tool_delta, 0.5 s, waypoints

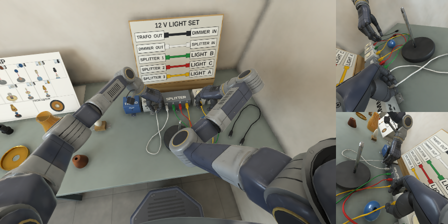R 170 574 405, 0 100 -1, -86 0 50, 28, tips 15 26 124, 24 68 125, 6 68 125, -10 40 66, -21 39 59. L -63 645 438, 1 100 -7, -100 1 -4, 5, tips 17 -37 124, 23 -56 126, 4 -58 126, -10 -43 56, -22 -42 51. Base. Camera 689, 0 84 55, 100 0 0

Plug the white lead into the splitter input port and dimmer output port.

R500500499500500499500t500501501i500500500m500500500r500500500l500500500 L504500502500500499495t501477490i498513496m500514493r500500500l500500500 B500500500
